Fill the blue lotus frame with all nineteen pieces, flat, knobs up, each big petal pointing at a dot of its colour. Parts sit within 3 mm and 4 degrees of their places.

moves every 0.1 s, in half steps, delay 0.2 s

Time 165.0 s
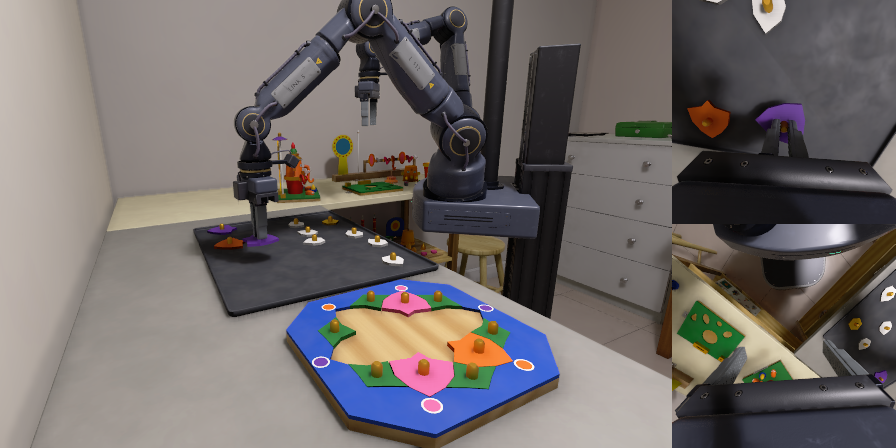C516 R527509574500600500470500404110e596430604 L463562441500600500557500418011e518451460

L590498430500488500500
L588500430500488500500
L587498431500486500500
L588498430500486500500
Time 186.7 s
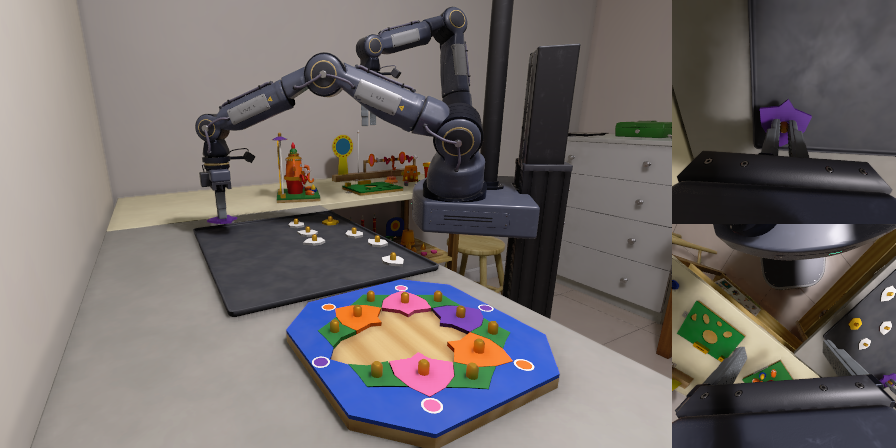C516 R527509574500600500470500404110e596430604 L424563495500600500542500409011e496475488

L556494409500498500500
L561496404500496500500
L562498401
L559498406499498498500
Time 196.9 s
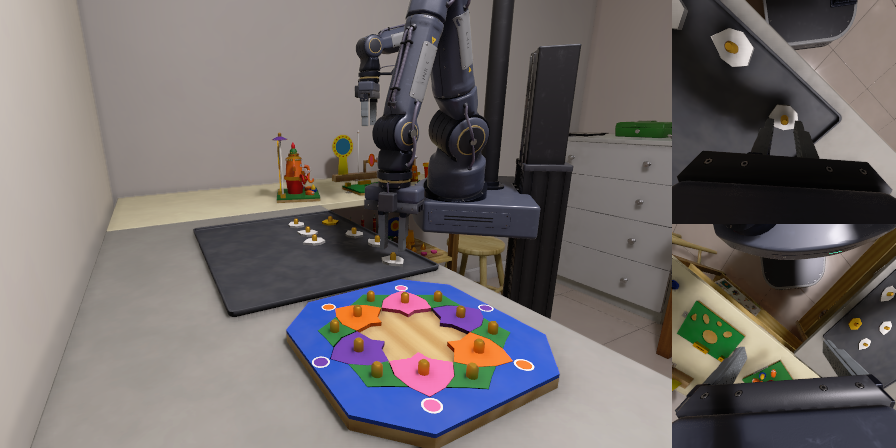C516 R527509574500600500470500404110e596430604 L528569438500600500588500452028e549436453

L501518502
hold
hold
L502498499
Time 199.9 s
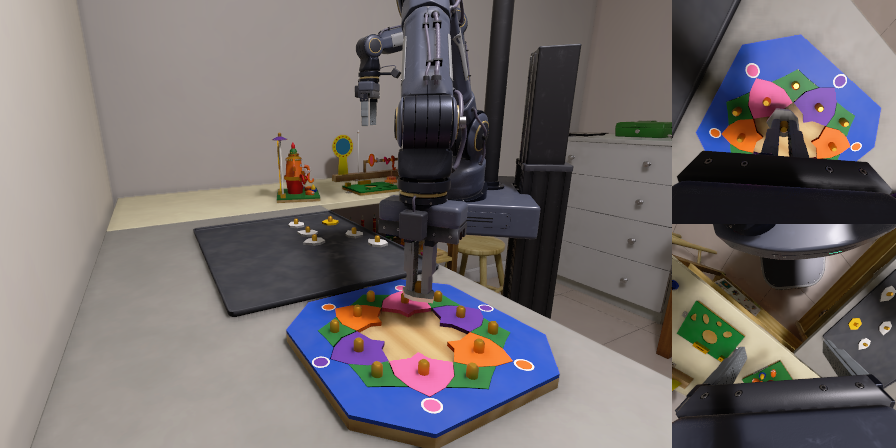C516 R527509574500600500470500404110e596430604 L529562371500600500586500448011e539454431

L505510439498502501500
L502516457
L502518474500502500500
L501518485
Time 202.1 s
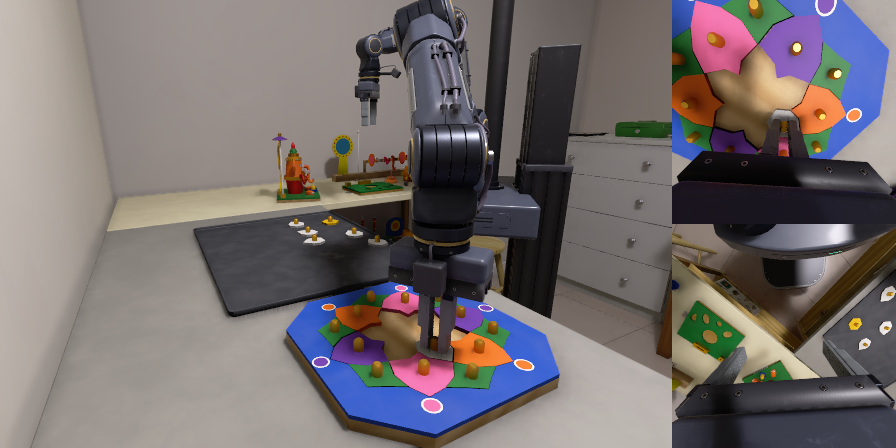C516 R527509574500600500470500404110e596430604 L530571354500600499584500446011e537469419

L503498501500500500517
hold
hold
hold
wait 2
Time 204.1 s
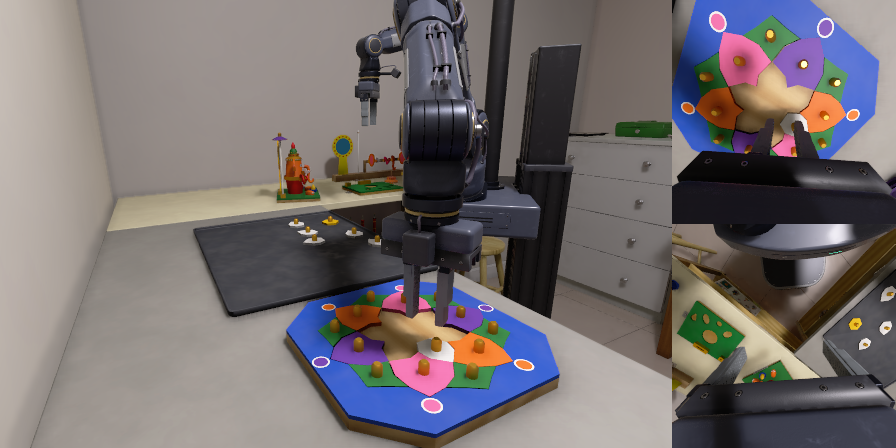C516 R527509574500600500470500404110e596430604 L527564364500600500581500441028e538459427

L462496606500512500500
L462498606500512500500
L463498603502512499500
L462498608502512499500
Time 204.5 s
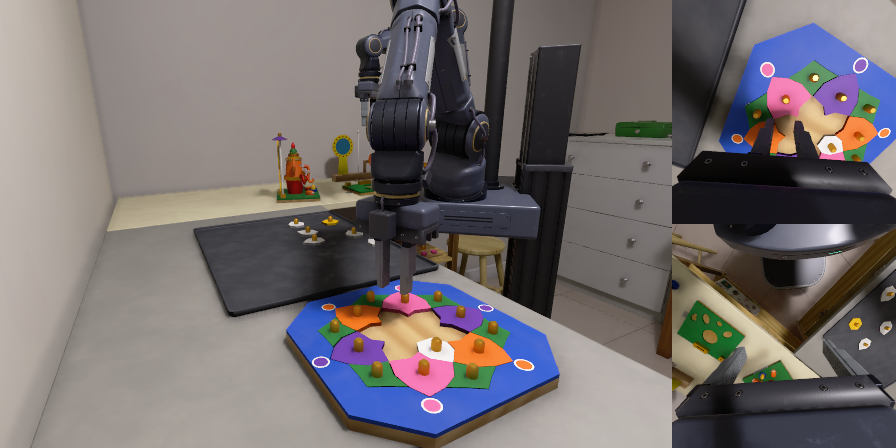C516 R527509574500600500470500404110e596430604 L519563385500600499575499434028e538449438

L464498605500512500500
L462498608500512500500
L462498608500512500500
L462498606503512501500
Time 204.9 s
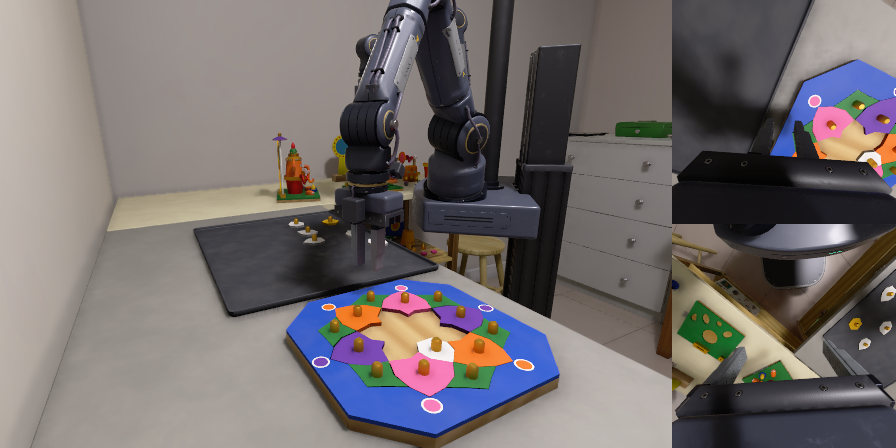C516 R527509574500600500470500404110e596430604 L511563407500600499569499428028e539443447

L463498603503512501500
L463498603500512500500
L462498608500512500500
L462498608502512499500
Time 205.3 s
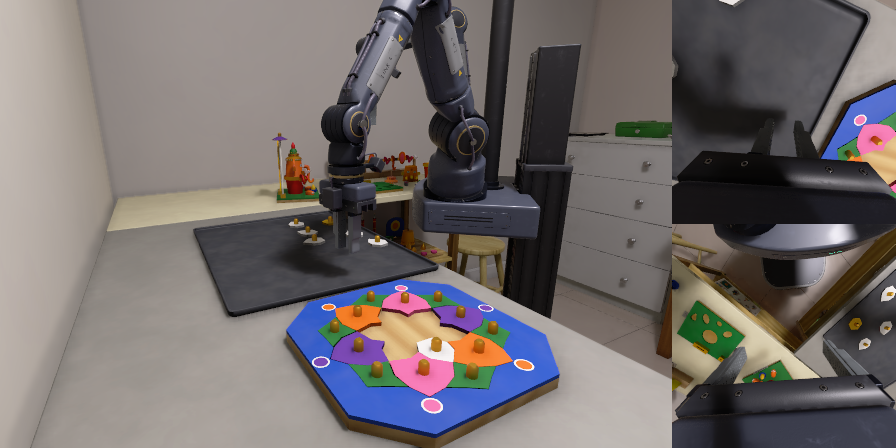C516 R527509574500600500470500404110e596430604 L503563427500600500563500422028e539440452

L462498608502512499500
L464498605501512502500
L464498605501512502500
L464498605500512500500
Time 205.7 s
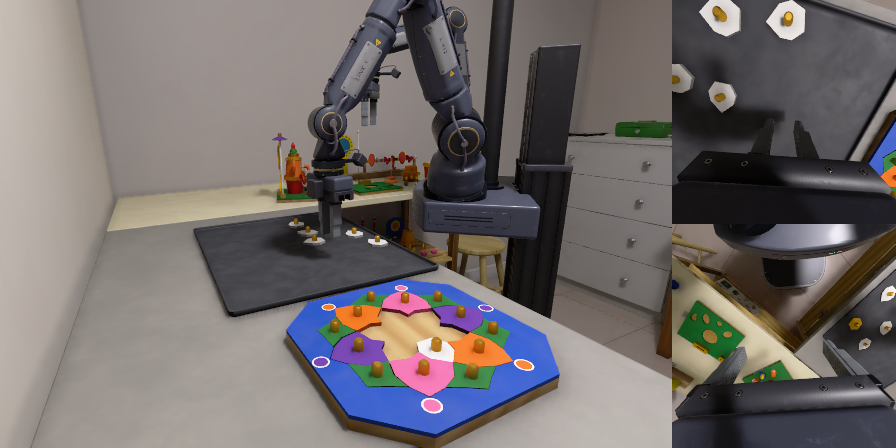C516 R526509574500600500470500404110e596430604 L494563452500600499555499416028e535438461

L464498605500512500500
L463500603503512501500
L467502591503512501500
L472504581500512500500
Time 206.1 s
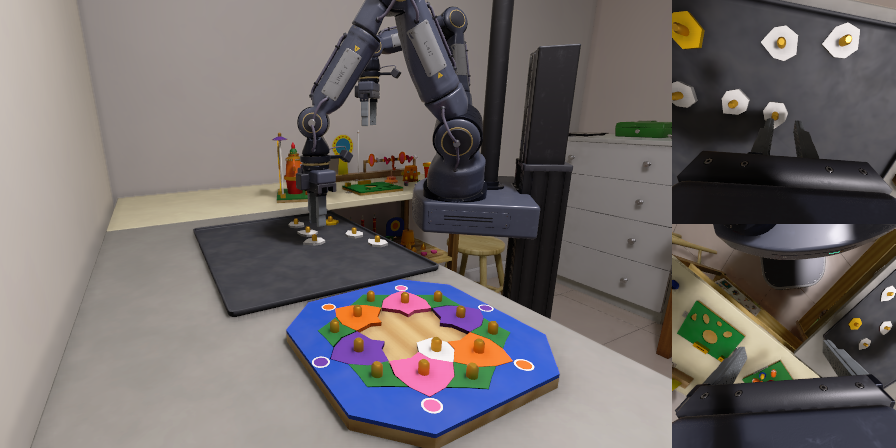C516 R526509574500600500470500404110e596430604 L487563472500600499548499412028e531439469

L480508559500510500500
L485514543502510499500
L490520527
L496520514501504502500
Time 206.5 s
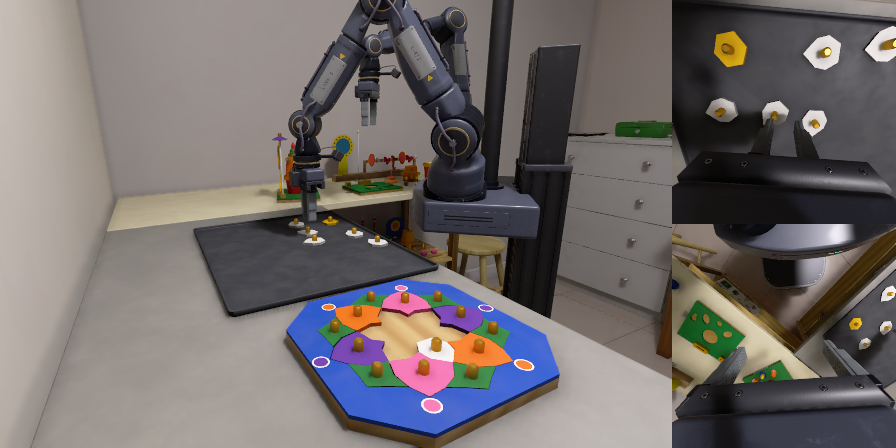C516 R527509574500600500470500404110e596430604 L481565487500600500541500409028e525441477

L500512506
hold
hold
hold
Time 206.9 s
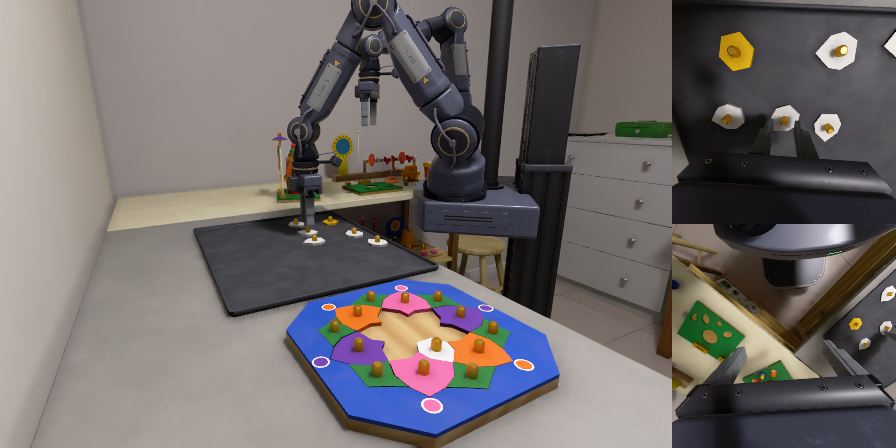C516 R527509574500600500470500404110e596430604 L480568490500600500538500408028e522444480

hold
hold
L499498498
hold
L502498499
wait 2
L502512499
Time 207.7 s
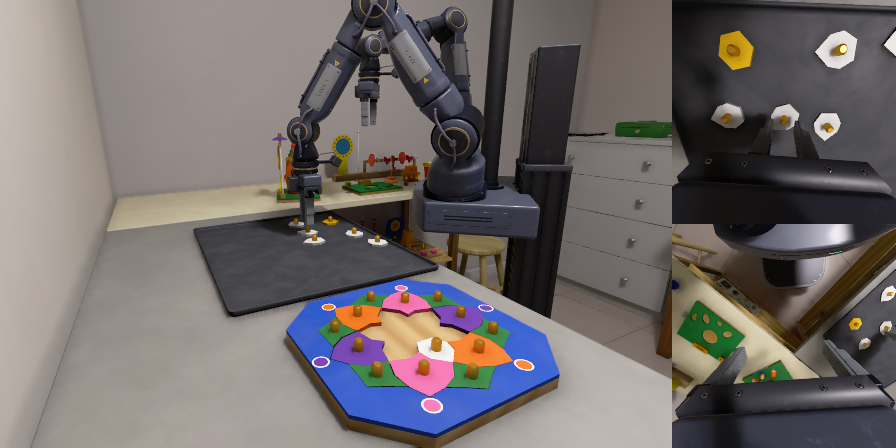C516 R527509574500600500470500404110e596430604 L480568490500600500538500408028e522443480

L503524501
L503526501
L503518501
L502508499
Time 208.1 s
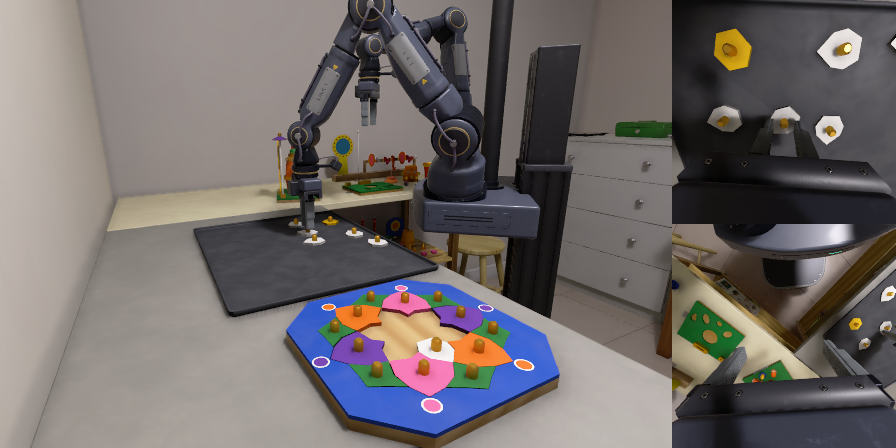C516 R527509574500600500470500404110e596430604 L480572490500600500538500408028e519446481

hold
hold
L502498499500500500472
hold
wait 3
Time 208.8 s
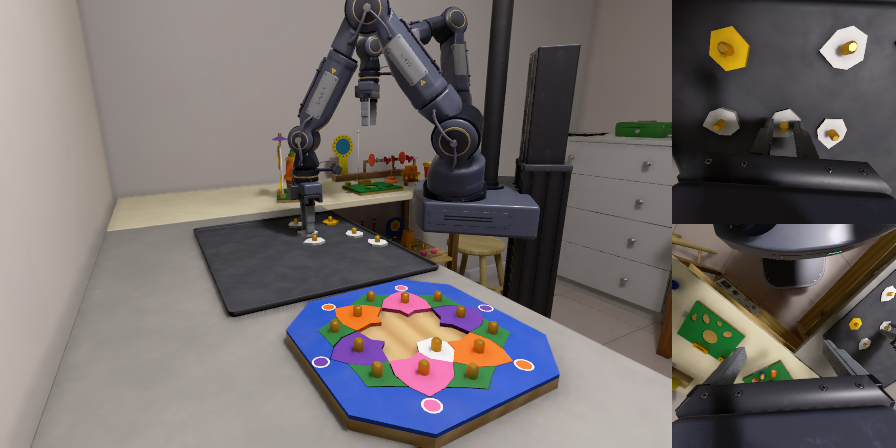C516 R527509574500600500470500404110e596430604 L480573490500600500538500408028e518446481

hold
hold
hold
L502482499
L503464497
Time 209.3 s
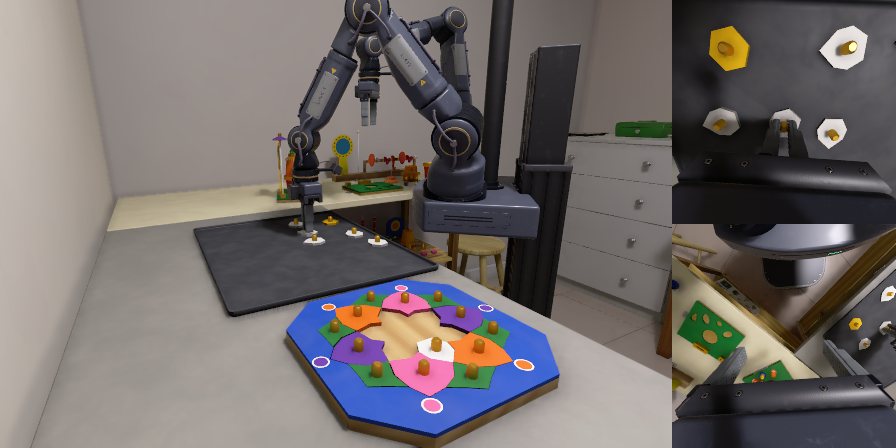C516 R527509574500600500470500404110e596430604 L480573490500600500538500408011e518446481

L506456487500498500500
L510458473500496500500
L516466453500496500500
L521478432500496500500
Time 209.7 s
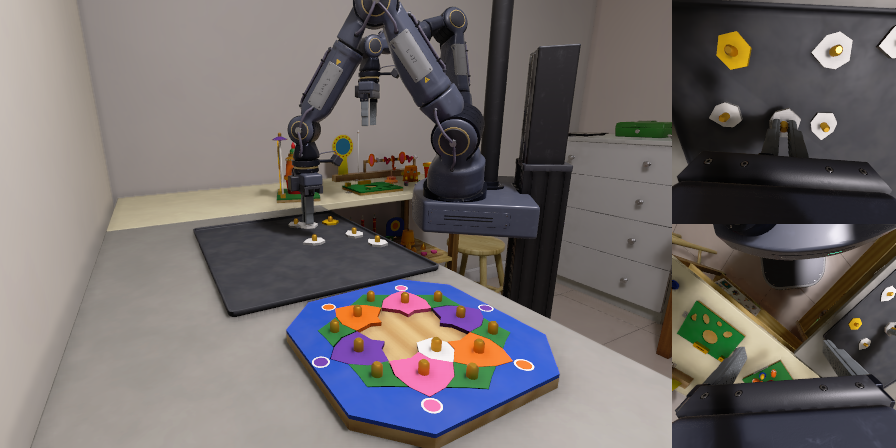C516 R527509574500600500470500404110e596430604 L481565487500600500540500408011e525442477

L526488413500494500500
L528494402500494500500
L530498395500496500500
L531498397500496500500
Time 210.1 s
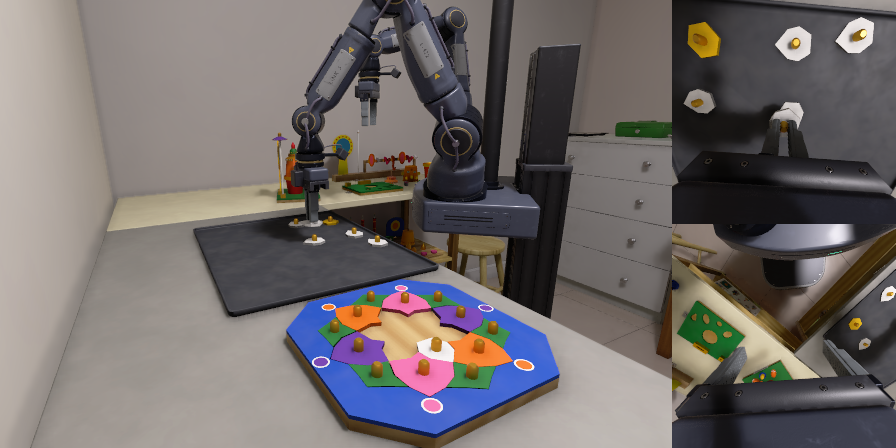C516 R527509574500600500470500404110e596430604 L485562473500600500543500410011e530439471

L532498394497494499500
L532498394497494499500
L531500397500494500500
L531500397500494500500
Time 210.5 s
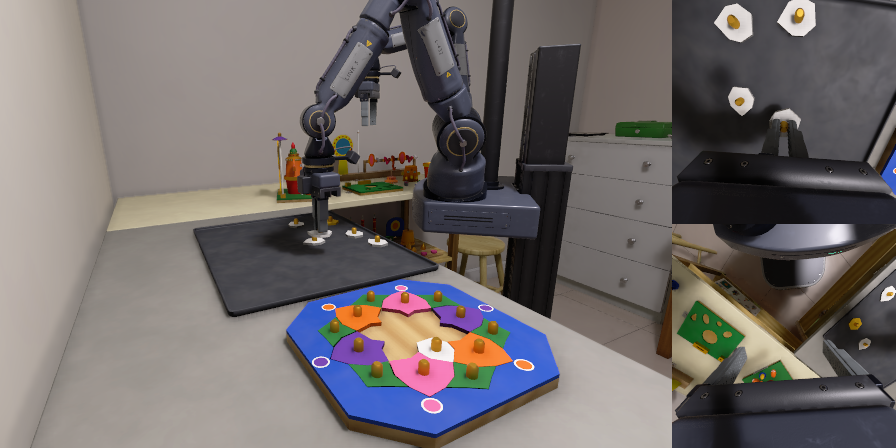C516 R527509574500600500470500404110e596430604 L491562450500600500546500411011e535439461

L532498394
L532498394498496501500
L531498397498494501500
L531498397500494500500
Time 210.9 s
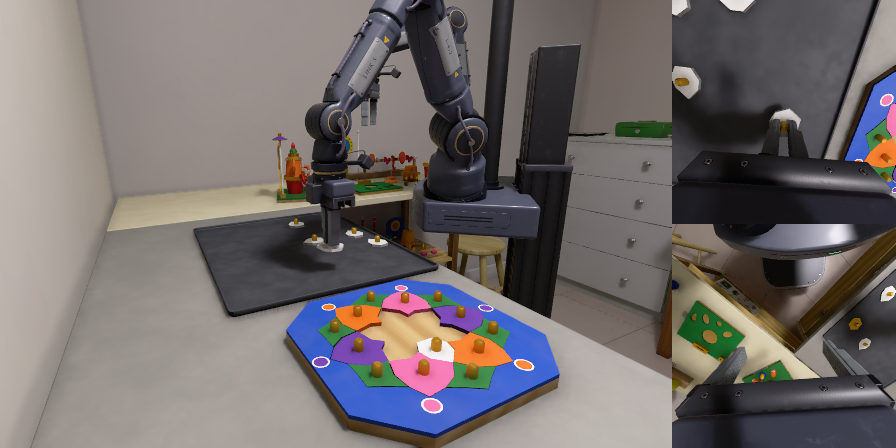C516 R527509574500600500470500404110e596430604 L498562425500600500550500413011e537441451

L531498397500494500500
L531498397
L533498396498496501500
L531498399498494501500
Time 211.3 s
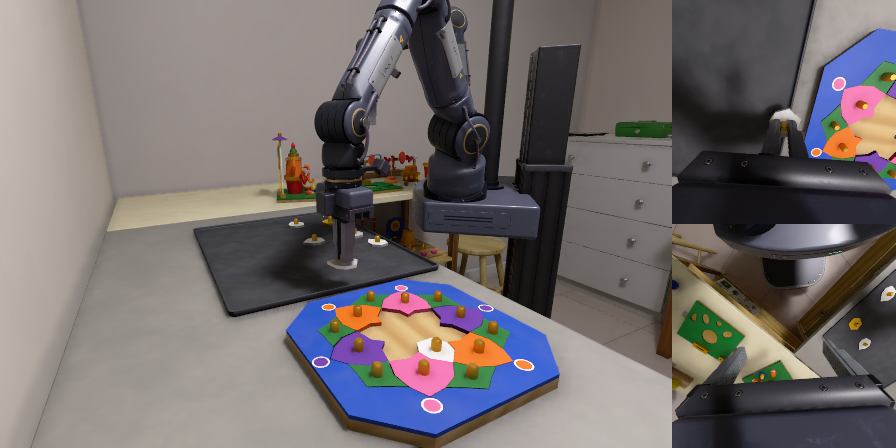C516 R526509574500600500470500404110e596430604 L504562402500600501553500415011e537445444

L533498396498494501500
L531500397500494500500
L527502411500494500500
L523504425498494501500
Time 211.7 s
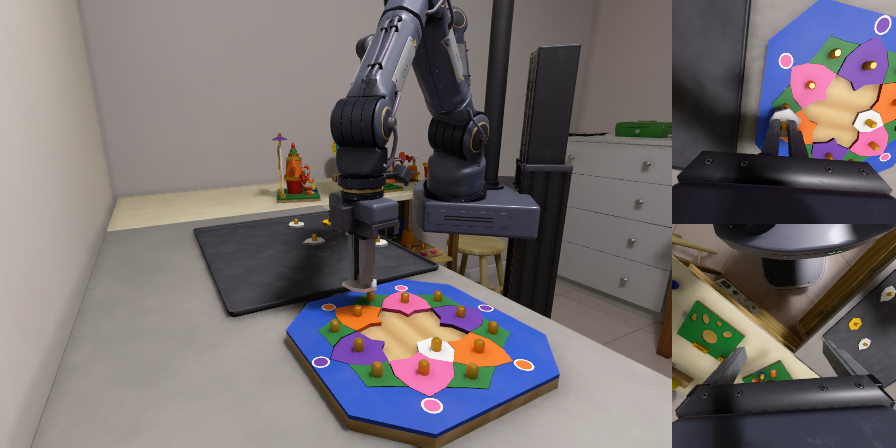C516 R527509574500600500470500404110e596430604 L511562380500600501556500417011e535453434

L520508441498496501500
L515514457498496501500
L510518473
L506518485500498500500
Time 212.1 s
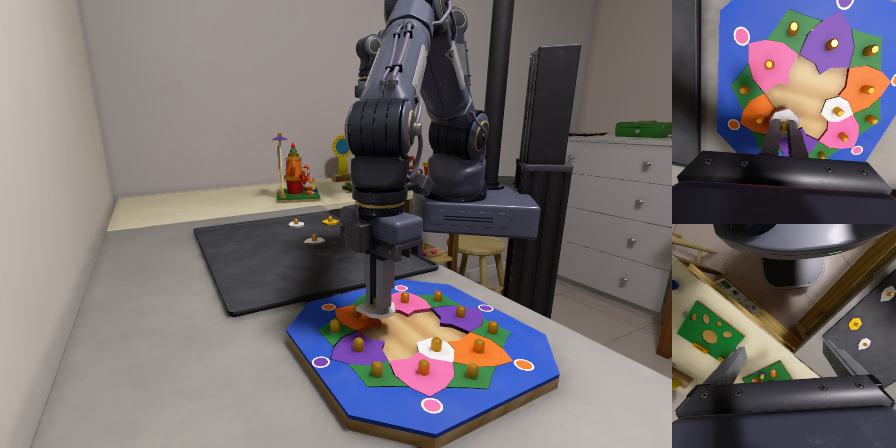C516 R527509574500600500470500404110e596430604 L514564366500600500559500419011e535460427

L503510495
hold
hold
hold
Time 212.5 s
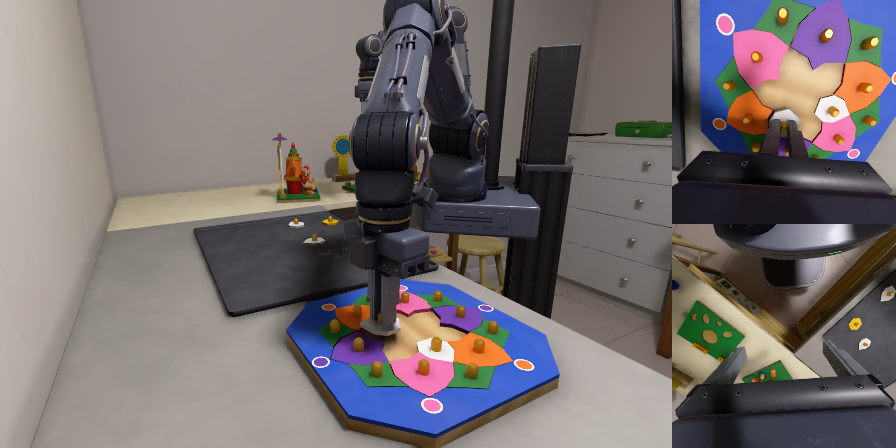C516 R527509574500600500470500404110e596430604 L515567364500600500560500420011e534463425

L503498501
hold
L503498503
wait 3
L503500501
L503504501
L501508504
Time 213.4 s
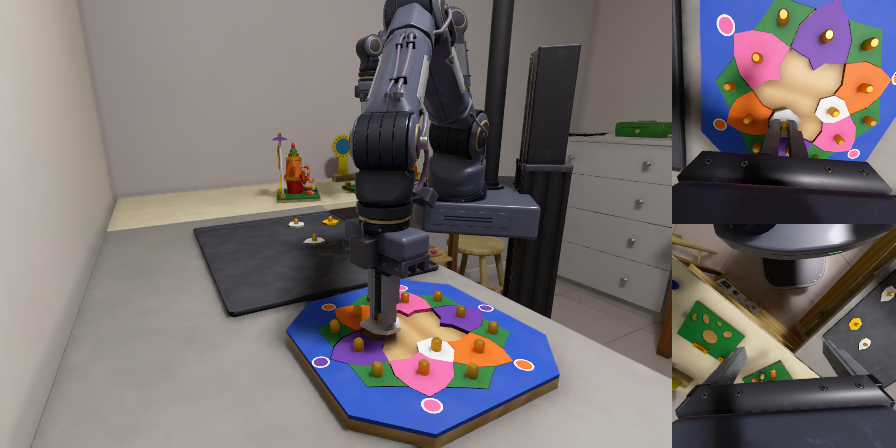C516 R527509574500600500470500404110e596430604 L515567365500600500560500420011e534463425

L501510504
L501510502
L503508501
L501504502
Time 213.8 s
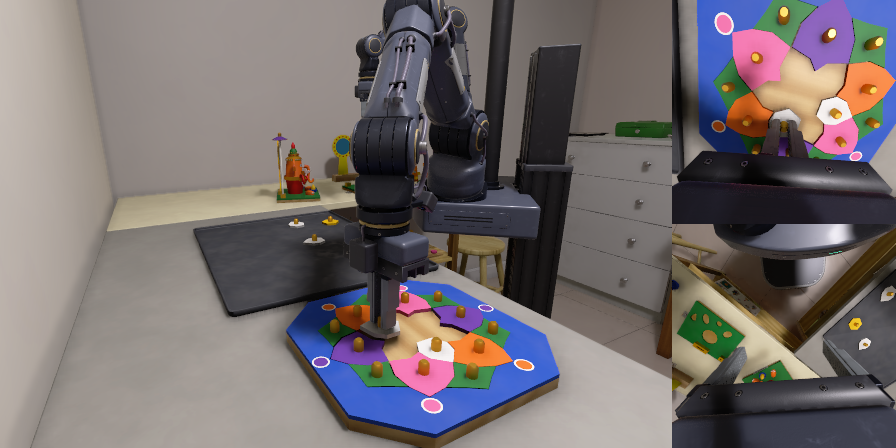C516 R527509574500600500470500404110e596430604 L515569365500600500560500420011e534464425

L498502501
L494500502
L494500502
hold
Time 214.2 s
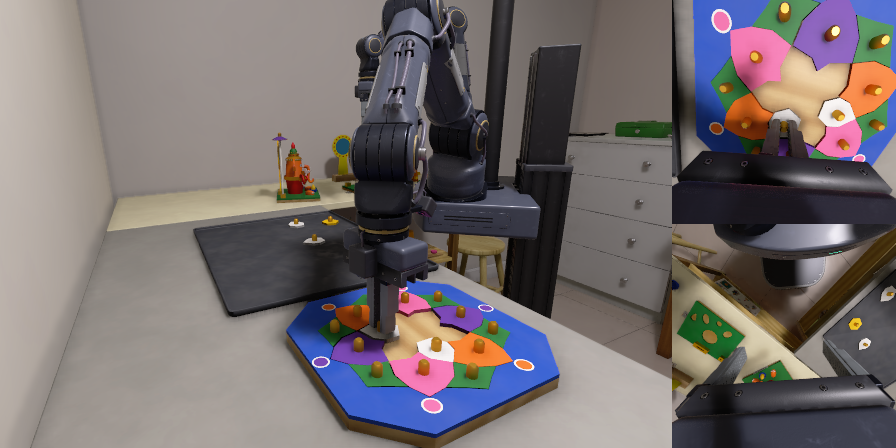C516 R527509574500600500470500404110e596430604 L514571365500600500560500420011e533465424

hold
L501498502500500500517
hold
hold
hold
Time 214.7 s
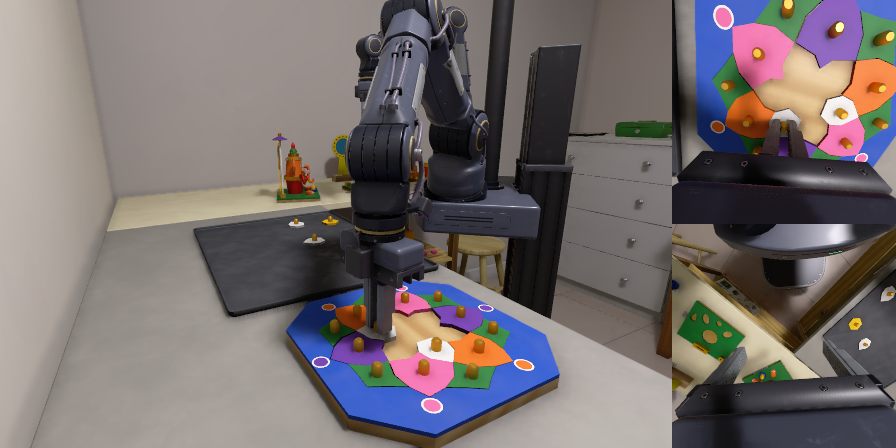C516 R527509574500600500470500404110e596430604 L514571365500600500560500420011e533465425

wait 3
L502498499
hold
hold
L503496501
L503486501
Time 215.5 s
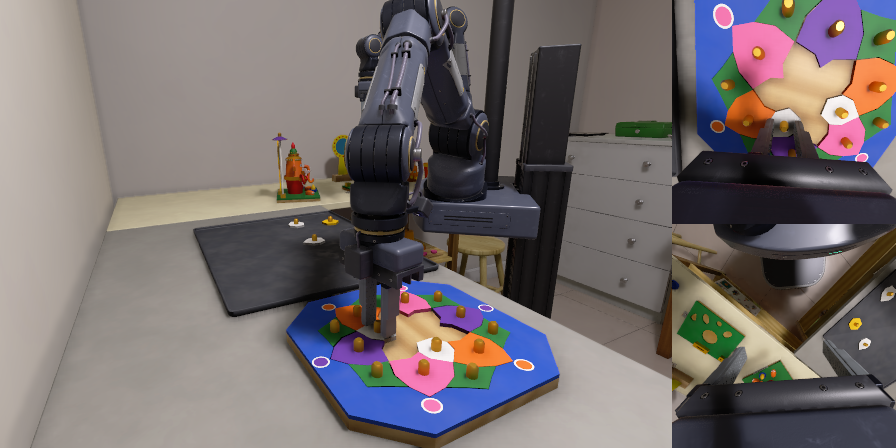C516 R527509574500600500470500404110e596430604 L514571365500600500560500420028e533465425

L501474504
L499468515498498501500
L495470529500494500500
L489476548500492500500
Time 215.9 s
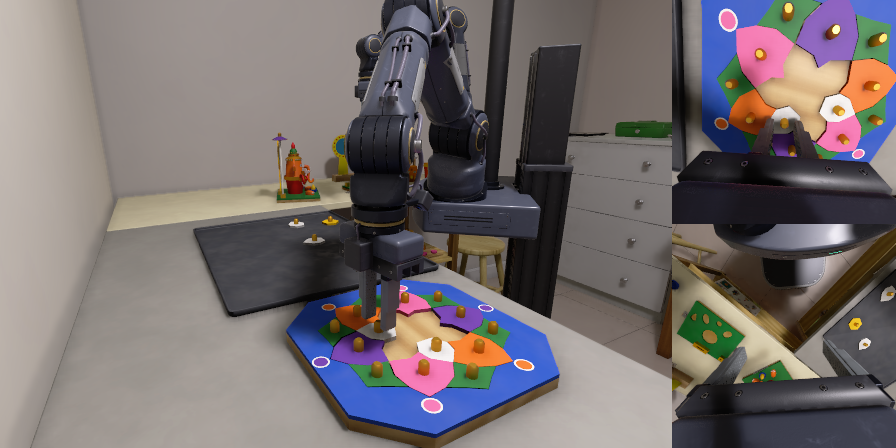C516 R527509574500600500470500404110e596430604 L513567366500600500560500420028e534462426

L481484568500492500500
L476492586500494500500
L474494597500492500500
L471496603500492500500
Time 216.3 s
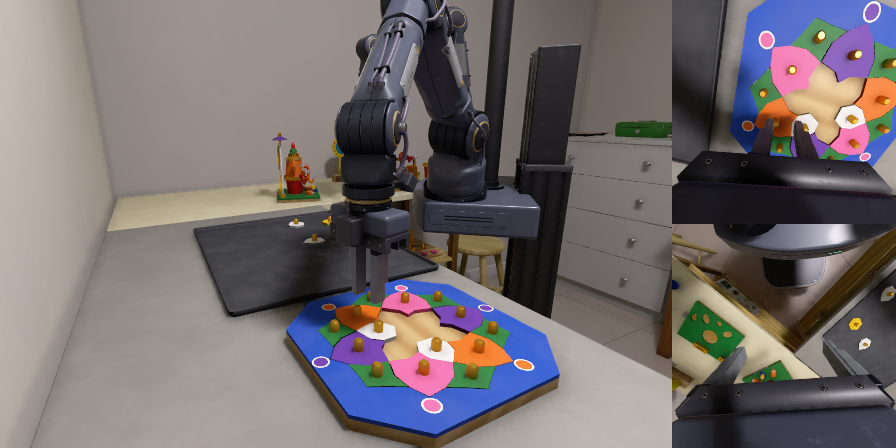C516 R527509574500600500470500404110e596430604 L509563379500600500565500424028e534454434

L470498605500492500500
L470498605500492500500
L472498604500492500500
L470498607502492499500
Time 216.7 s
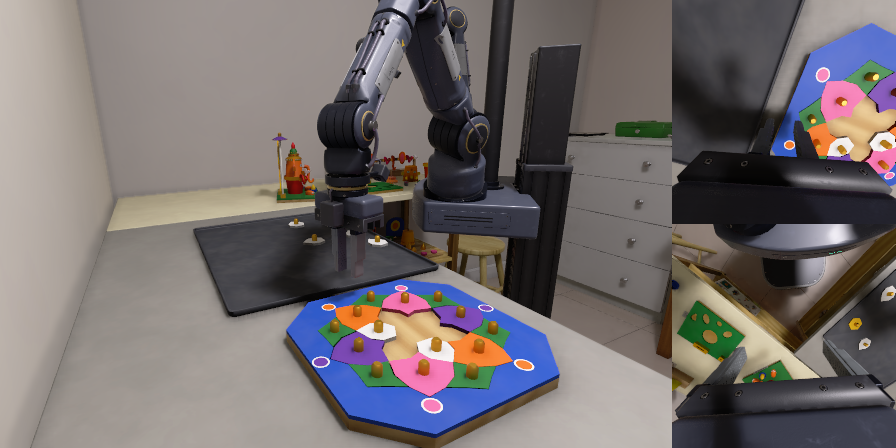C516 R526509574500600500470500404110e596430604 L503563401500600499569499428028e534447444

L471498603502492499500
L470498605500494500500
L472498604501494502500
L472498604501492502500
